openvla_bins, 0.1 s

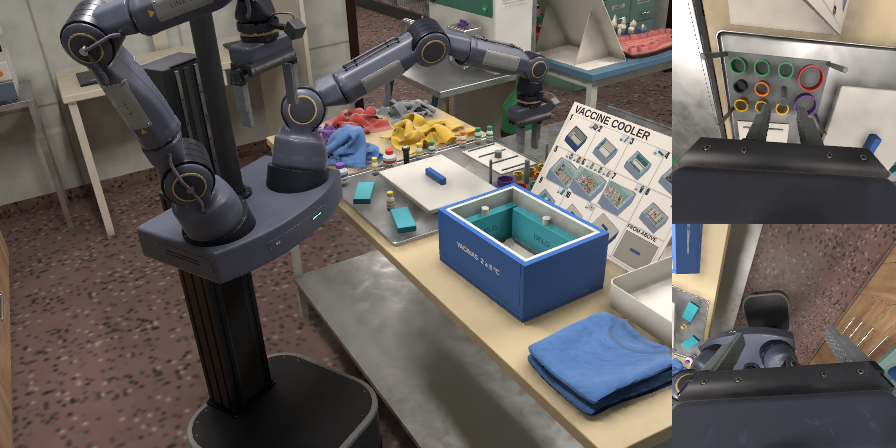R -114 -202 1184, 10 87 48, -59 44 -68, 110. L 528 -215 1870, 10 87 48, -91 27 -31, 35. Base. Camera 883, -10 -87 -48

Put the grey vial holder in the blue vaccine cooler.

128 128 128 128 128 128 255 129 134 131 128 128 128 82 128 128 128
